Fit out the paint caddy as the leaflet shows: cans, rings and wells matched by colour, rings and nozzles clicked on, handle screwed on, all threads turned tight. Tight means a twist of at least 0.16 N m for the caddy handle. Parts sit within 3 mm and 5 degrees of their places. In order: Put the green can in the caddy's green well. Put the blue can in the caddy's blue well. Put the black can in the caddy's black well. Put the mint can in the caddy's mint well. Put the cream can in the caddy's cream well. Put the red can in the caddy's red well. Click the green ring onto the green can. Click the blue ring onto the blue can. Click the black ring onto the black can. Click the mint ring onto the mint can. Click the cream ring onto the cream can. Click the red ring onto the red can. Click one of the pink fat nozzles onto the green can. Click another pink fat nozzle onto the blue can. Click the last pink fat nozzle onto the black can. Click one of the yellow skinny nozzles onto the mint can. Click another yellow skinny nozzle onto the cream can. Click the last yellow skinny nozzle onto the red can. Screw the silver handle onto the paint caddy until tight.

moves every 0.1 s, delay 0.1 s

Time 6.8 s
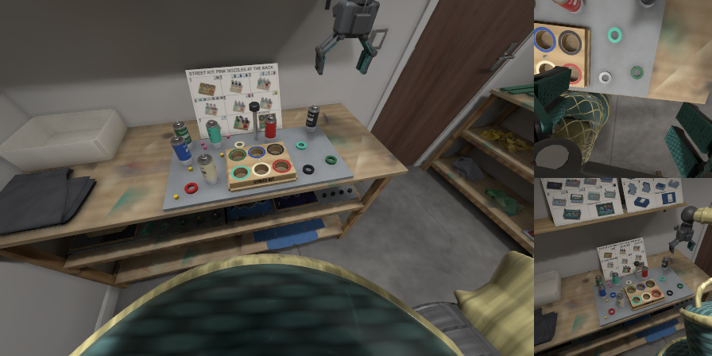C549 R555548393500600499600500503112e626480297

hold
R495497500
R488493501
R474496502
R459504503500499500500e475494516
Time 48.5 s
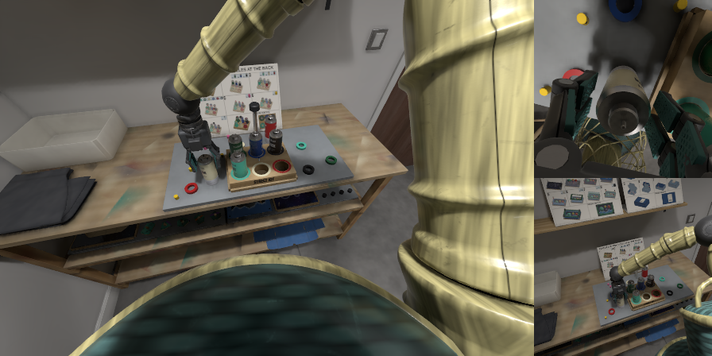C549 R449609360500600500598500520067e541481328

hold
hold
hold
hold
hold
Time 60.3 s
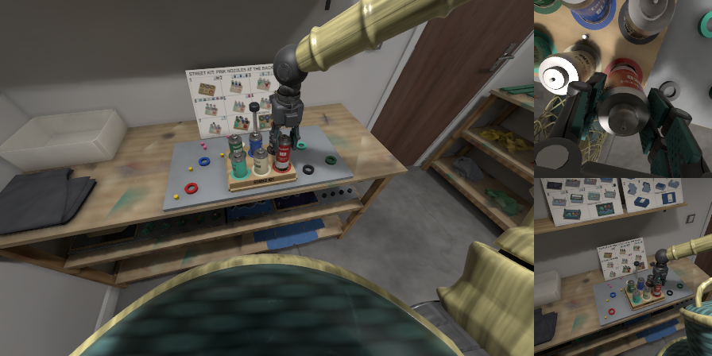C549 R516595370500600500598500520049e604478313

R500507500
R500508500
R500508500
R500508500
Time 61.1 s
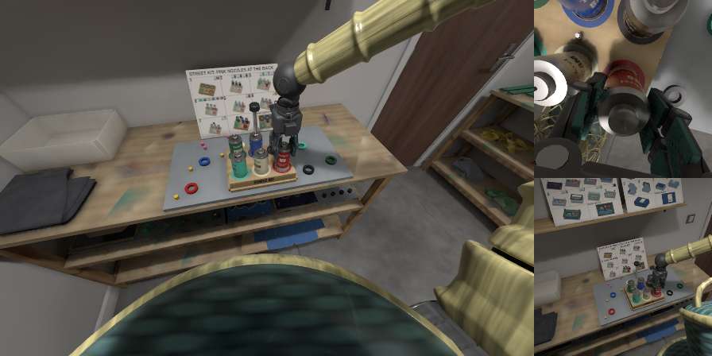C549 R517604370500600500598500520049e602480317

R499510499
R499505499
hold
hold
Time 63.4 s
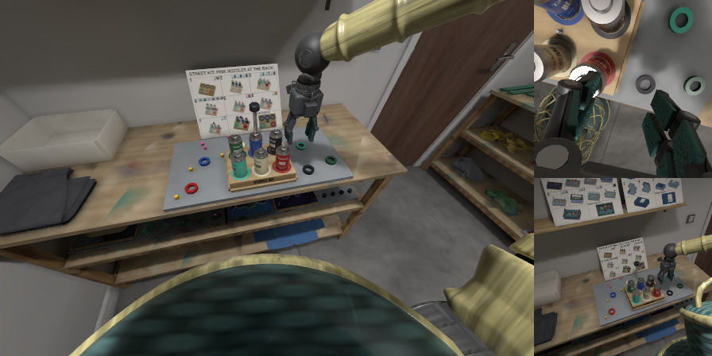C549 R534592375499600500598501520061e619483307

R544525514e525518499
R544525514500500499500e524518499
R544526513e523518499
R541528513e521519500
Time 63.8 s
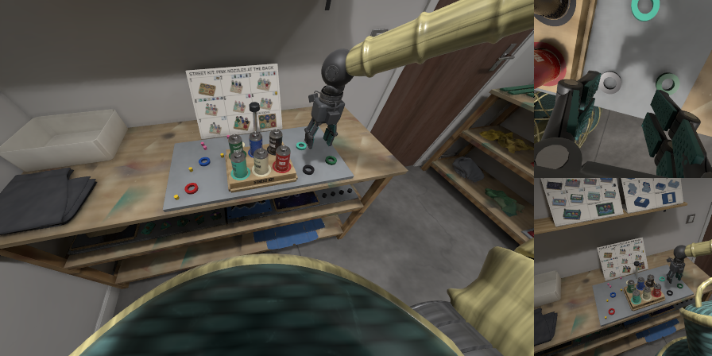C549 R553603381499600500598501521061e631491306

R538529512e518519502
R530530510e513516504
R521529506e507513507
R510523503e502509507
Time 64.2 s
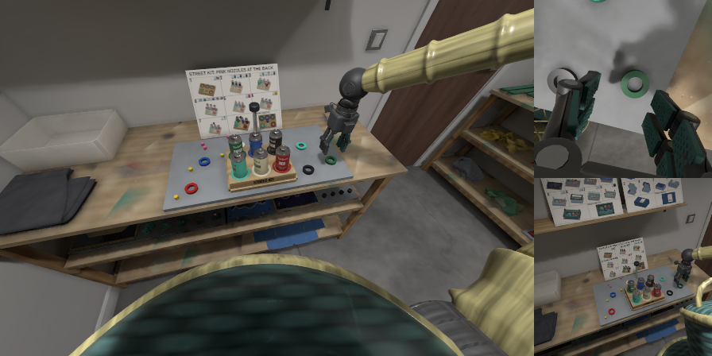C549 R568616386499600499598501520061e637499308

R503515501e499505506
R500507500e499502503
Re499500501
hold
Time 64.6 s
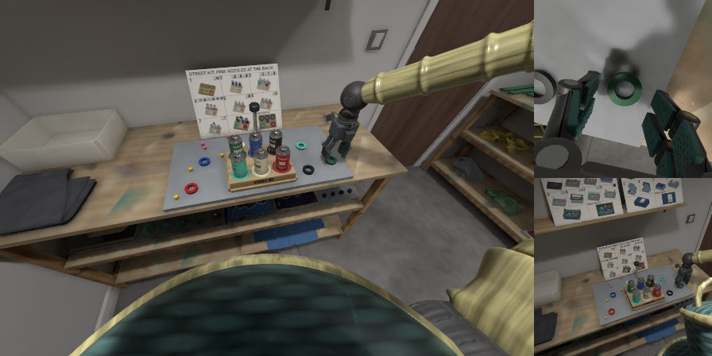C549 R570621387500600500598500520062e637500310

hold
hold
R500509501
R500517502
R500519502
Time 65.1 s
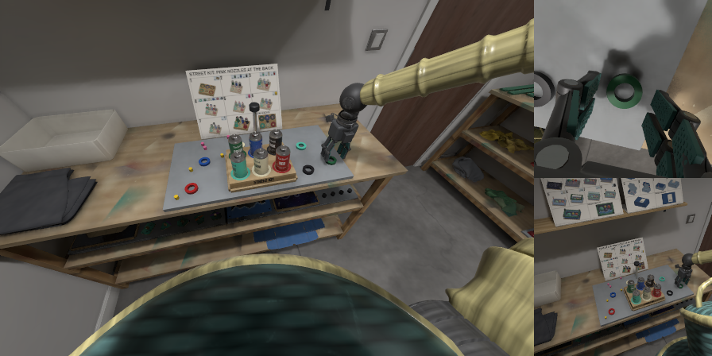C549 R570625387500600500598500521061e636501312

R500514501e500507507
R500507499
hold
hold
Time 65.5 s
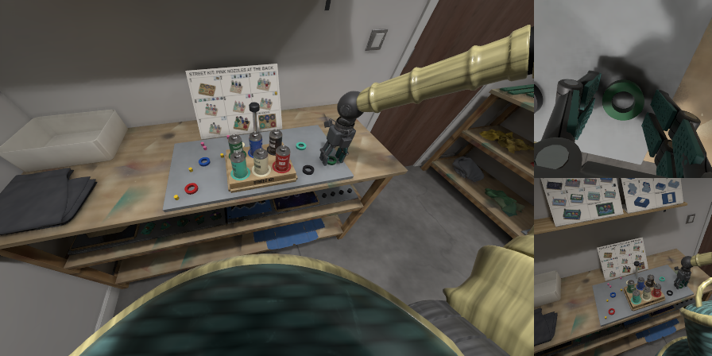C549 R570629387500600500598500520062e636503314

R499499500500500500470
hold
R500500500
hold
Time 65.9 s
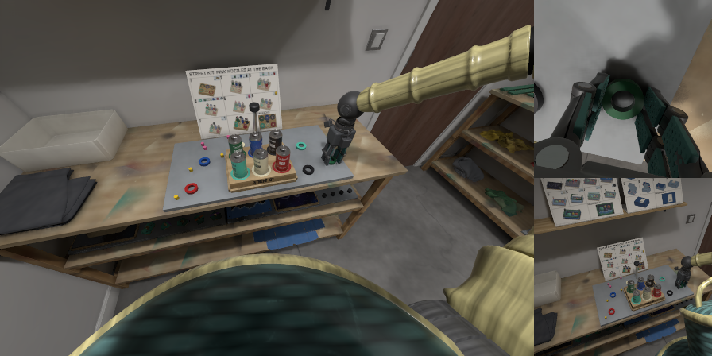C549 R570629387500600500598500520043e636503314

hold
hold
R500489500
R499476500
R497461500e503487484
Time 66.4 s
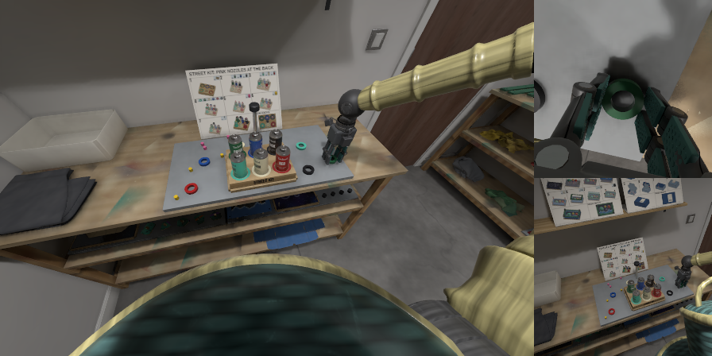C549 R570624387500600500598500520043e636501311

R494451500e502485482
R485449500e495482485
R475452501e487481493
R463459502e478480502
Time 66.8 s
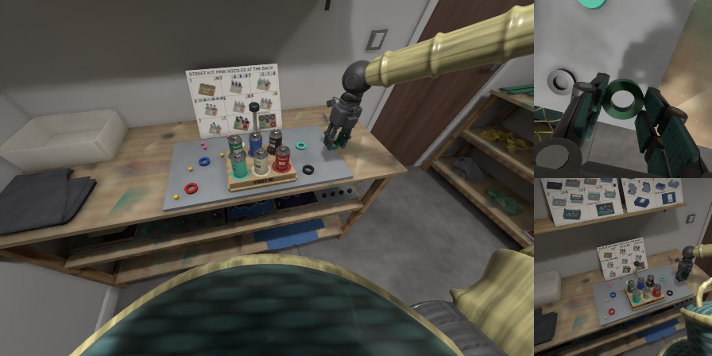C549 R564603388500600500598500521043e634493305

R455467502e471481508
R449476502e467484513
R446481502e465486516
R445484502e463487516
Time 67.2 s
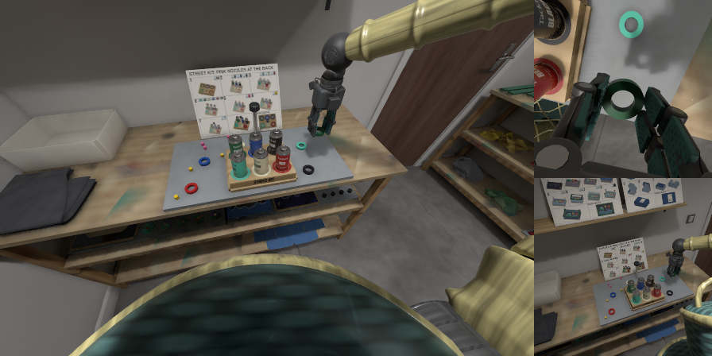C549 R543591389501600500598500520043e620486310

R446486502e463489516
R445488502e462491516
R445490502e461492516
R444493502e459494516
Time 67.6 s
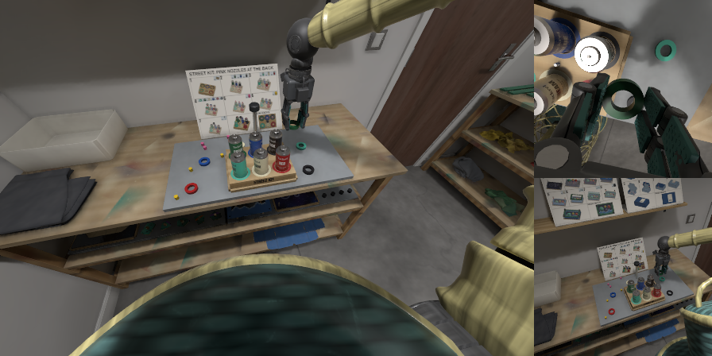C549 R520586390501600500598499520043e602481317

R444495502e458496516
R444498502e458498516
R444500502e457500516
R444500502e457502515
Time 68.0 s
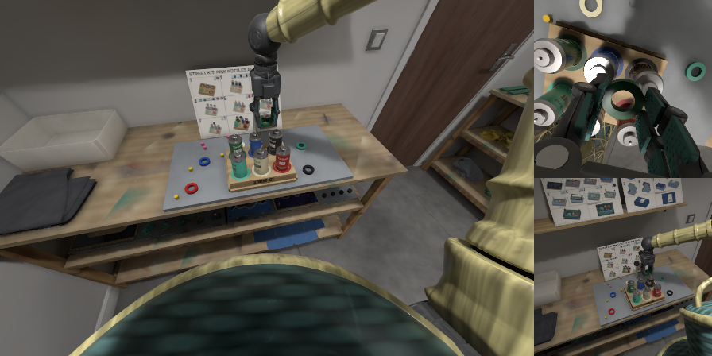C549 R495585391501600500598499520043e583480324

R445502502e457504514
R452503502e461505512
R460506502e468505510
R474509501e479505508
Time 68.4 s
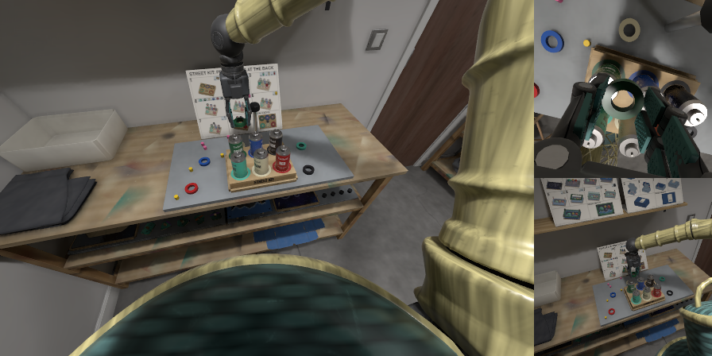C549 R474586391501600500598499520043e566482330

R487510501
R496507500
hold
R500500500
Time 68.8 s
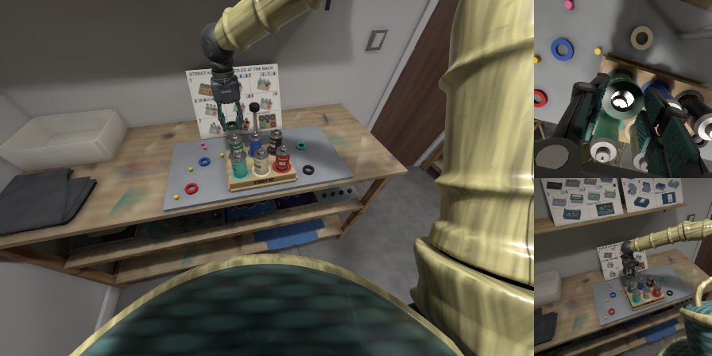C549 R470589392500600500598500520043e562483332

hold
R500501499
R502503492
R504506486
R504506486
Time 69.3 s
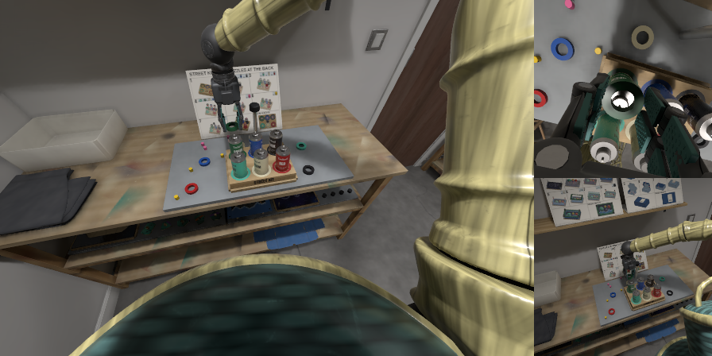C549 R471591389500600500598500520043e563482330

R503506490
R501507494
R500507497
R500507499
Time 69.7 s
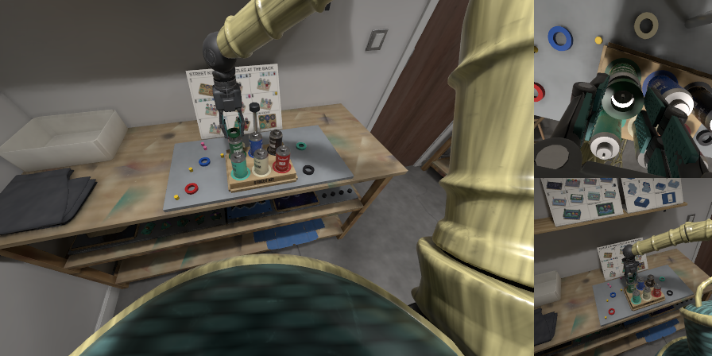C549 R472594386500600500598500520043e563482330

R500507500
R500509500
R500510500e500506505
R499510500
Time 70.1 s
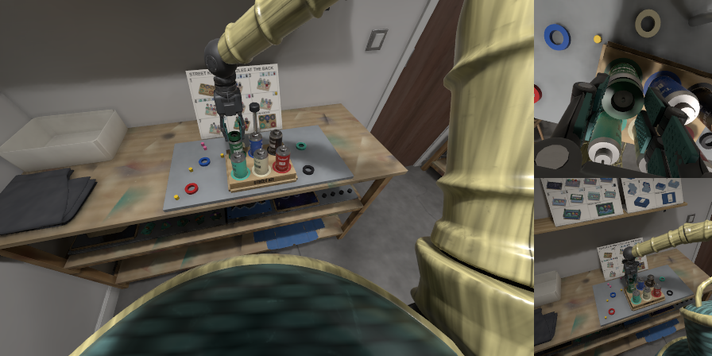C549 R472597386500600500598500520043e563483331

R500510499
R500511499
hold
hold
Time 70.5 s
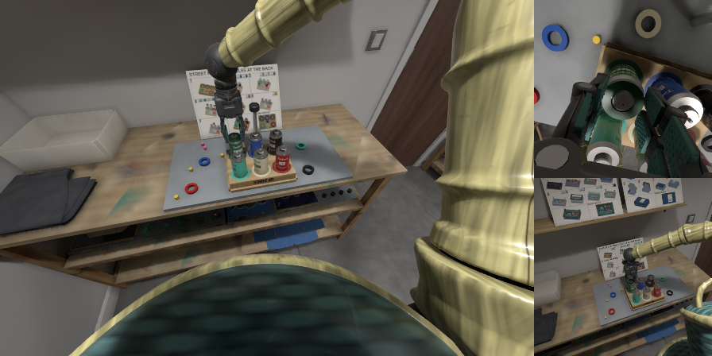C549 R472598386500600501598500520043e563483332

R500506499
R500502499
R500499499
R500496499
hold
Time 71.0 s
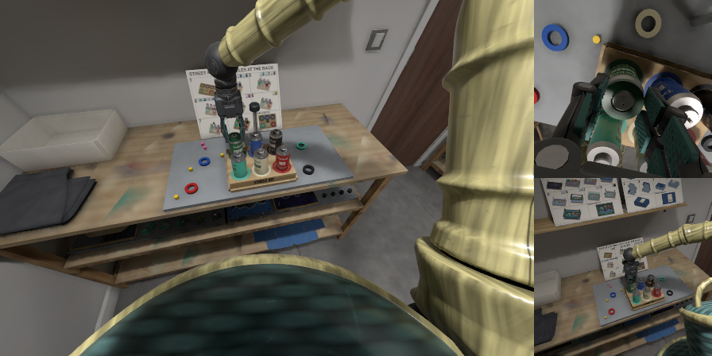C549 R472597385500600500598500520043e563483331

R499497500
hold
hold
hold
R500501500
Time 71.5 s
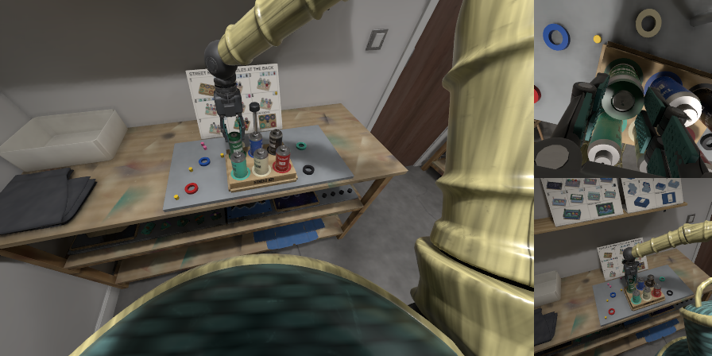C549 R472597386500600500598500520043e563483331

R500503500500500500513
hold
hold
hold
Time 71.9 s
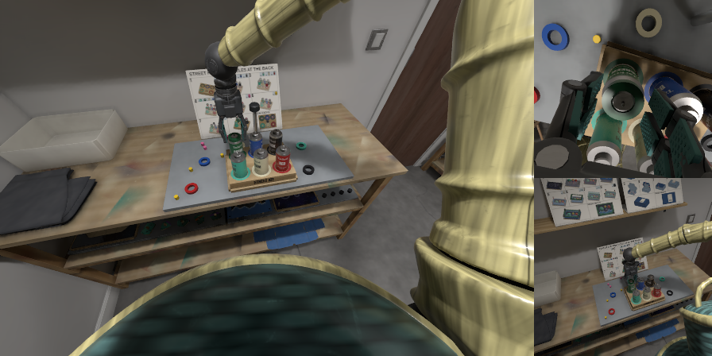C549 R472597386500600500598500520056e563483331

hold
hold
R495491500
R488483500500500500506
R473480500500502500500e484498498
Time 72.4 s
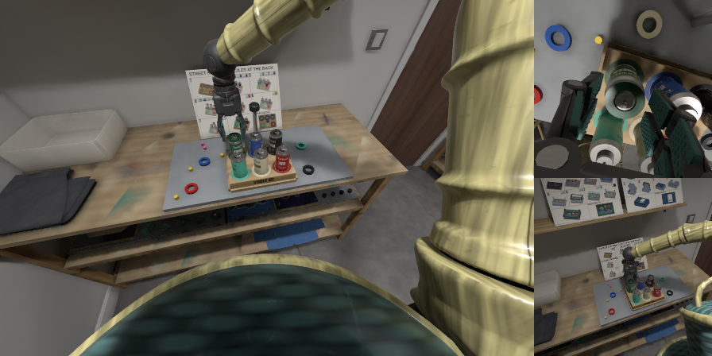C549 R470594386500600500598500520056e561482330

R459484500500504500500e470501501
R451495501500505500500e459505503
R448507500500505500500e455510506
R452520500500505500500e455515508
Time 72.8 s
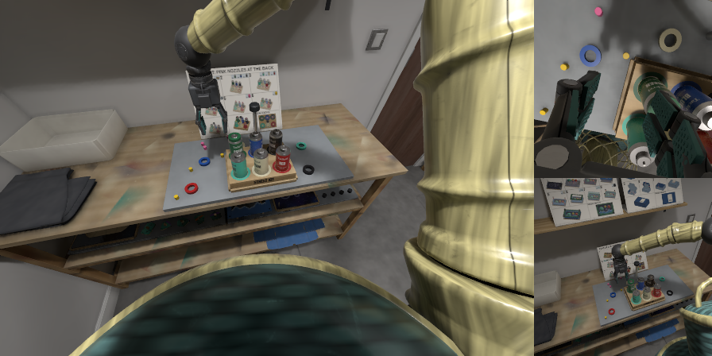C549 R450591386500600499599500514062e545484332

R459531501501505500500e458518509
R470542500501504501500e466521511
R480547500e474522512
R490545500500501501500e482521512
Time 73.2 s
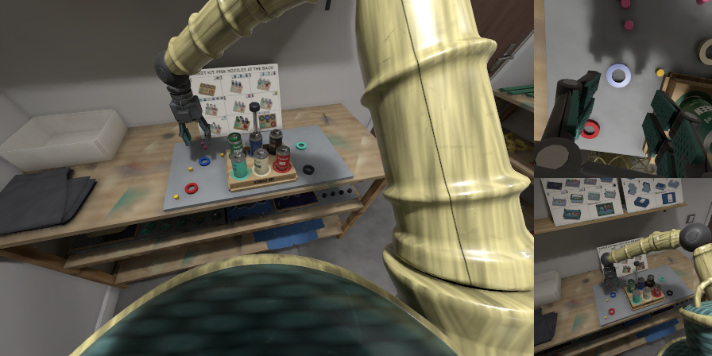C549 R436608386500600500600500508062e529493336

R495539500e488517510
R499529500e493512508
R500519500e496508505
R501509500e498504502
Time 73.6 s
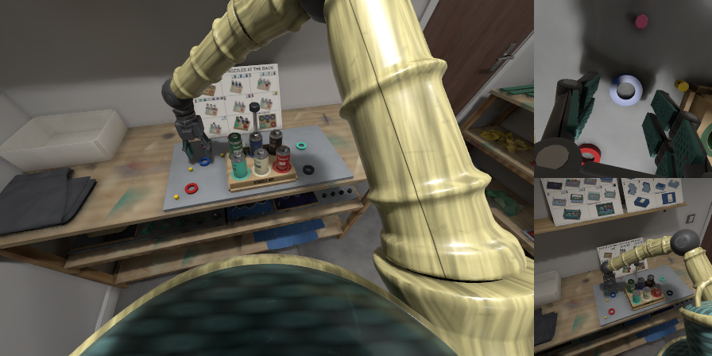C549 R435621386500600499600500507062e525499340

Re500501500
hold
hold
R502509500
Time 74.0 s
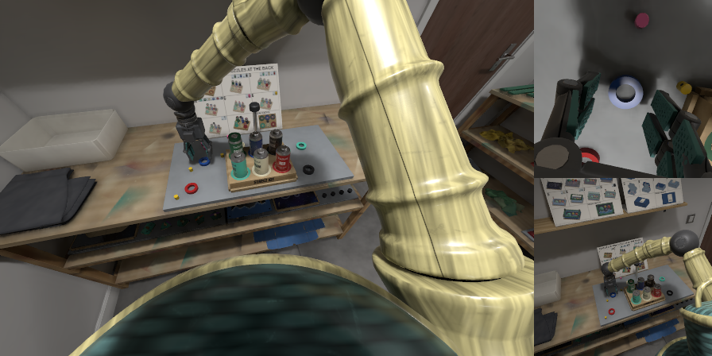C549 R435621386500600500600500507062e525499340

R503517499
R503518499
R501514500
R500508499
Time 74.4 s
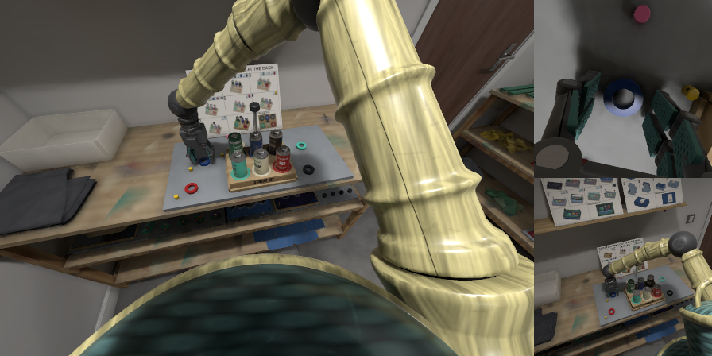C549 R436628386500600500600500507062e524502341

hold
hold
R500499500500500500470
hold
